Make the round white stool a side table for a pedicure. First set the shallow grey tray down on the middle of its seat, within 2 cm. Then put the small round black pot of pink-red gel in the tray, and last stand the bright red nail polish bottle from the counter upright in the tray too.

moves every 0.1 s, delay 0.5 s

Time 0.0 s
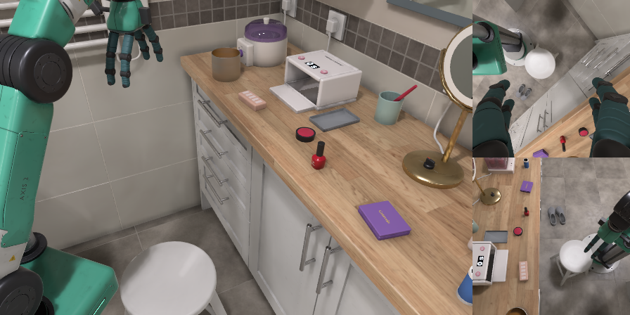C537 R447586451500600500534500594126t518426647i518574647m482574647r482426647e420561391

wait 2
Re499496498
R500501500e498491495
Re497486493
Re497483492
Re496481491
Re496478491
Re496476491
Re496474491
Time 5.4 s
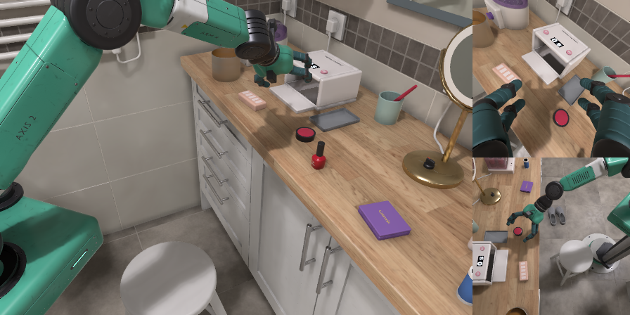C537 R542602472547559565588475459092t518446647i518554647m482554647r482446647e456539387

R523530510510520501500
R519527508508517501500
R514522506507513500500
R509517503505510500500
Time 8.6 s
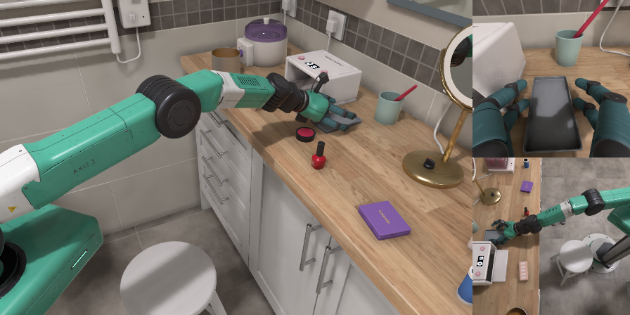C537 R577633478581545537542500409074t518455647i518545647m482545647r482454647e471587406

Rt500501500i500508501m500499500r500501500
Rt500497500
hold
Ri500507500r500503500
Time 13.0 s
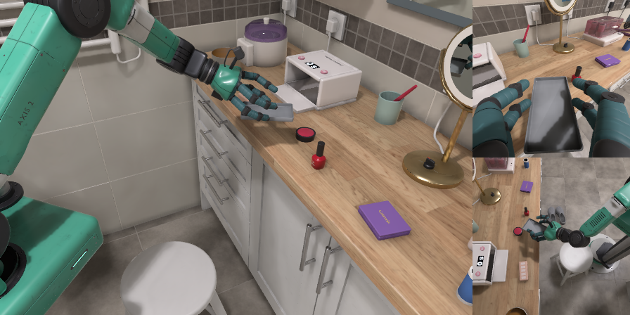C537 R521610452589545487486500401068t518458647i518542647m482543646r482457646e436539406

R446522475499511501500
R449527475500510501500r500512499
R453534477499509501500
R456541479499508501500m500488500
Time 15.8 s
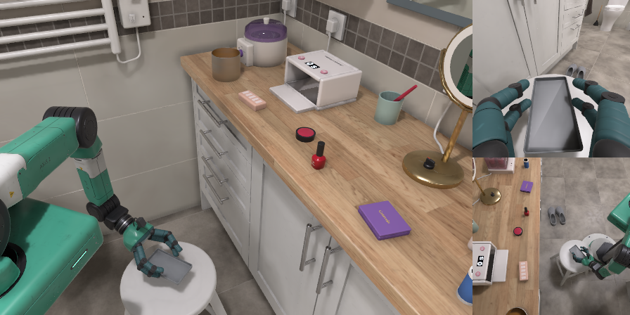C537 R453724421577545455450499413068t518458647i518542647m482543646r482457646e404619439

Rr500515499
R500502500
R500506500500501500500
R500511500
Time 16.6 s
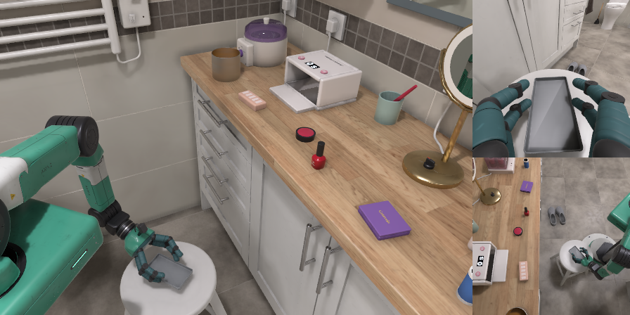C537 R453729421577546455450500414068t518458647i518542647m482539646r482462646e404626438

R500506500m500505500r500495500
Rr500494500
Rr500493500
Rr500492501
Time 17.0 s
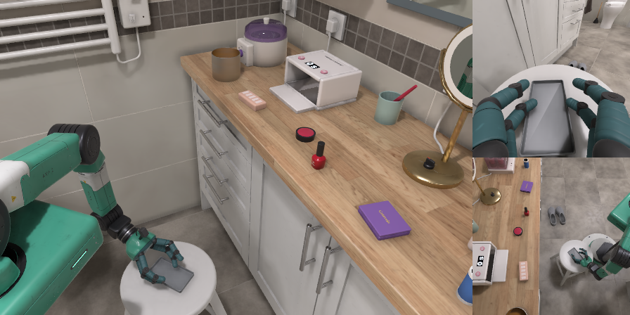C537 R453734421577546455449500414068t518458647i518542647m482537647r482463647e404631436

Rr500491501
Rr500490501
Rt500495500i500505500m500506500r500484500
Rt500490500i500510500m500511500r500476500
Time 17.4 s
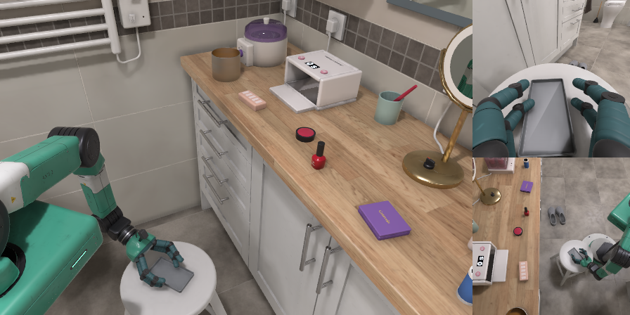C537 R453734421577545455449501414068t518458647i518542647m482541647r482463646e404632436

R500504501i500510500r500473499
Rr500476498
Rr500496499
Rt500499500r500508501
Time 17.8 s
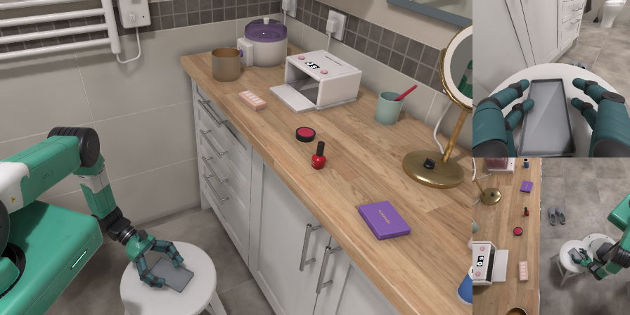C537 R453734420577545455449502414070t518457647i518543647m482543647r482462646e404632436

Rr500511502
Rr500508501
hold
Rr500502500
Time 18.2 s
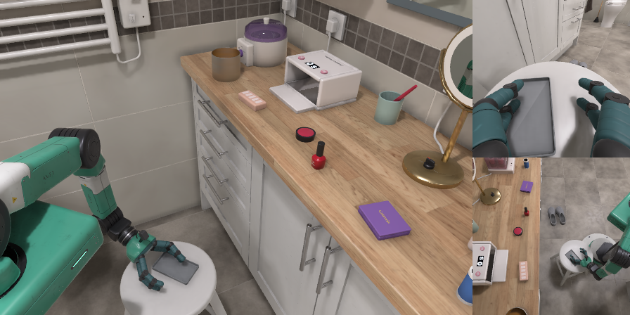C537 R453735421577546455449500414088t518448647i518552647m482552647r482436645e404632436

R499500498
R497500494501501501500
R494500489502501502500
R492500486503501504500
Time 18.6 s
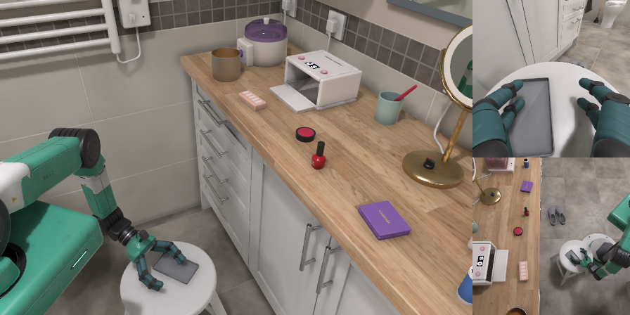C537 R453735421577546455449500414089t518448647i518552647m482552647r482446647e404632436

R491500484503501505500
R491500484503502506500
R492500484503502506500
R494500487503502505500
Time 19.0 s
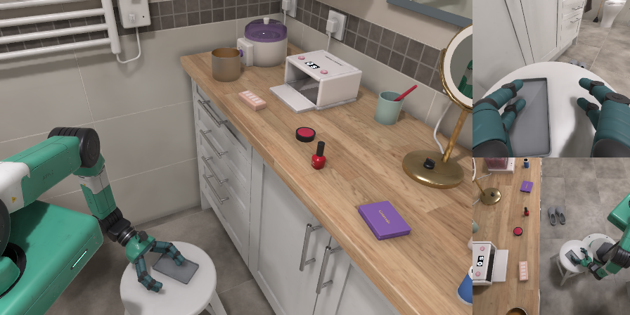C537 R452735419576547455449500414089t518448647i518552647m482552647r482447647e404631436

R495500487503501505500
R496500487503501505500
R495500485503501505500r500502500
R496500485502502505500
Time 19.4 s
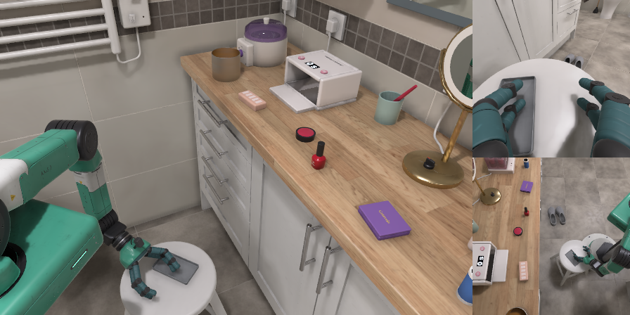C537 R448736413571554456447500415089t518448647i518552647m482552647r482446647e404626438

R495500486502501504500r500502500
R496500489501501504500
R497500491501501503500r500502500
R498500495r500503500
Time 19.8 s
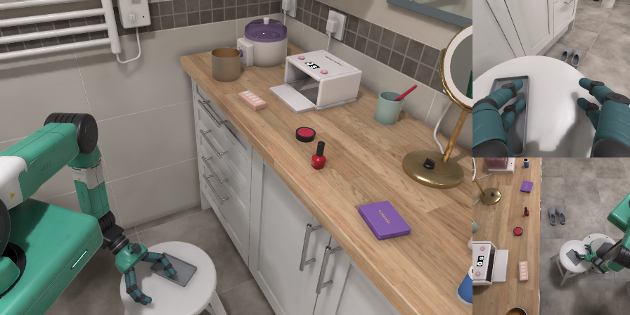C537 R446736408567561458446501416089t518448647i518552647m482552647r482446647e405622439

R499501497
hold
hold
R501494499
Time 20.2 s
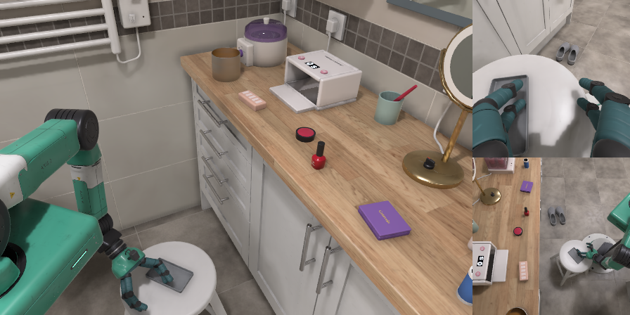C537 R444736403564565458445500417089t518448647i518552647m482552647r482447646e406620439

R502485500500500501500r500501501
R503474501500500502500
R503465503501499505500r500499500
R505454505502497509500
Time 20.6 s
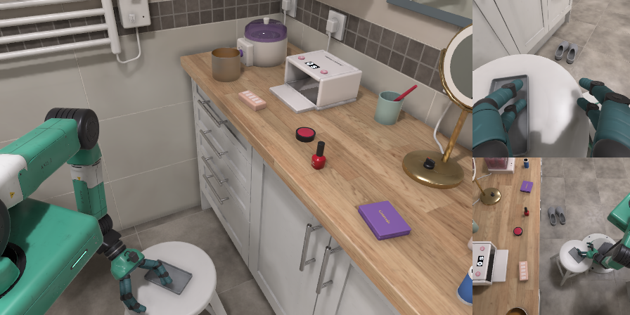C537 R444736402563565458445501417089t518448647i518552647m482552647r482448646e405620439

R507445508503495513500t500505500i500495500m500495500r500504500
R510437510504494516500r500505500
R511433511506492519500i500495500m500495500r500505500
R513431511509490520500t500502500i500495500m500495500r500505500
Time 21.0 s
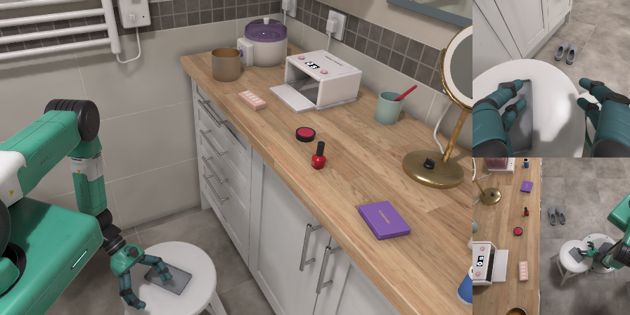C537 R445727403561568459445499417089t518448647i518552647m482552647r482449647e408610440

R514430511511489519500i500495500m500495500r500504500
R514431512513488518500t500502500
R514432512515486516500t500503500i500498500m500498500
R514432512517485514500t500503500
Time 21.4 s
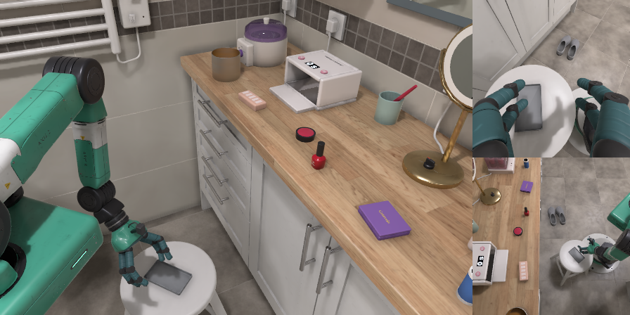C537 R447708406551579467451495413081t518452647i518549647m482549647r482452647e416588438

R514432513517485511500i500494500m500494500r500507500
R514433514517484508500i500499500m500499500r500501500
R516434516516484506500t500501500i500501500m500501500
R520435517515484503500r500497500
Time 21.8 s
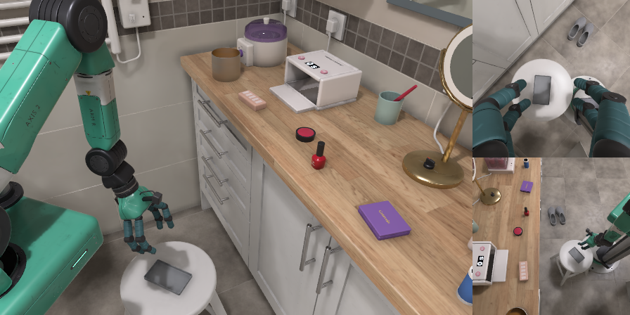C537 R453678412531595491469501405074t518454647i518544647m482544647r482456647e431543413

R525437519513484501500i500502500m500502500
R530440520510484498500
R535444522508485496500
R541450524506486495500
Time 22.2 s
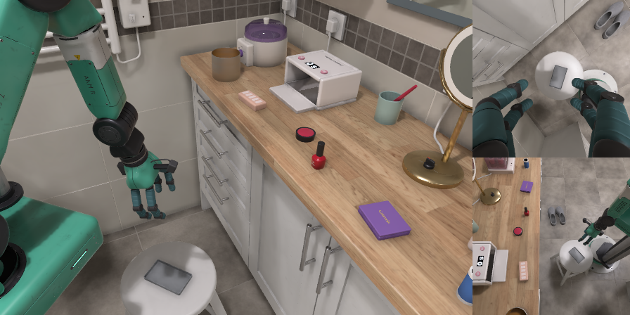C537 R458652418519596518489521403070t518456647i518542647m482542647r482459647e430521385

R547456526504487494500
R553465526502488493500
R558473527500489492500
R562483528498490491500
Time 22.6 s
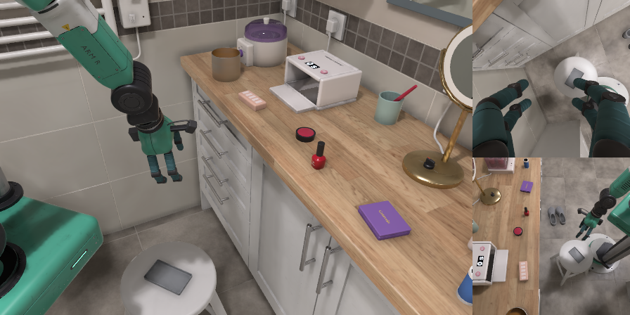C537 R469628425515592536510535407071t518456647i518543647m482543647r482457647e425513369

R564491528496491491500
R564498527496491490500
R565501526496491490500
R565504526496492489500
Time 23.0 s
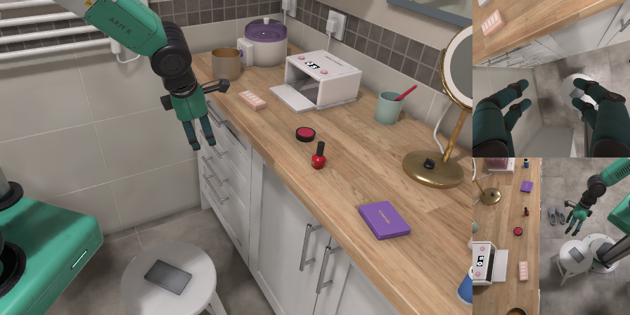C537 R489613435516590541529536411071t518456647i518543647m482543647r482457647e430515369

R564506527495493488500
R560509526496494488500
R556512524496494488500
R548517521497495489500
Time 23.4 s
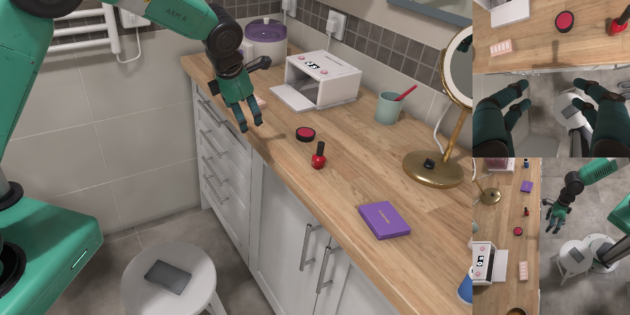C537 R514611445522590538543526414071t518456647i518543647m482543647r482457647e445526379

R540520519497496490500
R530523515497497492500
R522524512497497494500
R515521509497497496500
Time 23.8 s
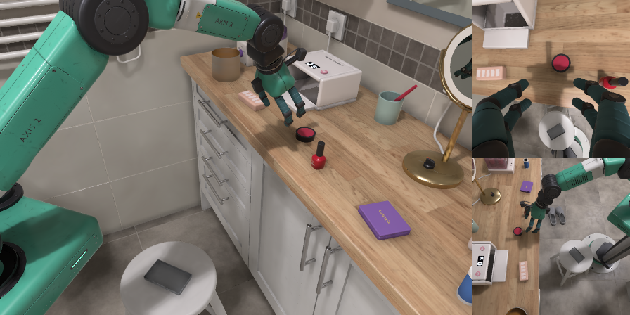C537 R538615454531589534554513417071t518456647i518543647m482543647r482457647e460543388

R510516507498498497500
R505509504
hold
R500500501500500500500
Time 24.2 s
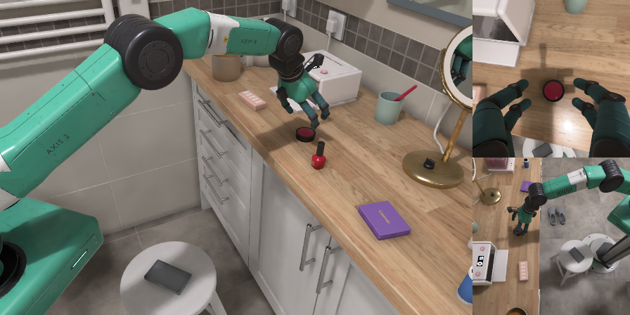C537 R551622459538587532559504419071t518456647i518543647m482543647r482457647e466555394

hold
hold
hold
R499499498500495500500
